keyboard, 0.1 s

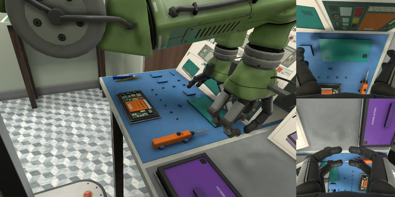R 201 266 323, 0 100 0, -92 0 -40, 14, tips 19 -15 131, 18 15 131, -18 14 130, -18 -15 130. L 216 320 506, 0 100 0, 39 0 -92, 126, tips 18 100 127, 18 -100 130, -18 -101 129, -18 102 129. Base. Camera 350, 3 53 85, 100 -6 0

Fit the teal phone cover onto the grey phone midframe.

L> f2 thumb 0 -6 4 index 0 5 4 middle 0 6 4 ring 0 -6 4
